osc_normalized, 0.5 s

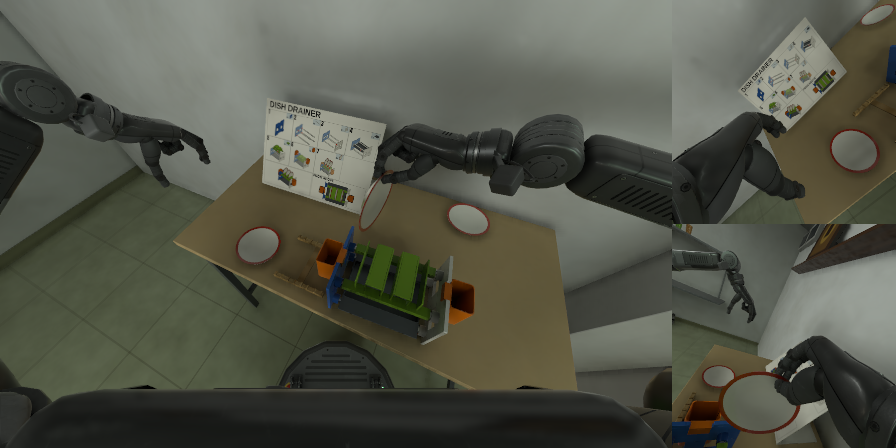R 405 -89 344, 15 53 -84, 60 62 50, 0, tips 15 39 124, 23 54 124, 6 55 124, -10 43 56, -21 40 52. L 481 343 292, 0 0 -100, -82 57 0, 84, tips 15 3 125, 23 -96 126, 7 -96 125, -10 -40 66, -21 -39 60. Base. Head 0 52. Camera 81 1 627, 59 0 -81, 0 -100 0

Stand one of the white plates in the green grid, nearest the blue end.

[-0.352, 0.050, -0.106, 0.058, 0.049, 0.315, 1.00, 0.000, 0.000, 0.000, 0.000, 0.000, 0.000, 0.000, 0.000, 0.000, 0.000, 0.000, 0.000, 0.000, 0.000, 0.000, -0.002, -0.001, 0.001, 0.000, 0.000, 0.000, -0.74, 0.000, 0.000, 0.000, 0.000, 0.000, 0.000, 0.000, 0.000, 0.000, 0.000, 0.000, 0.000, 0.000, 0.000, 0.000, 0.000, 0.000, 0.000, 0.000, 0.000]
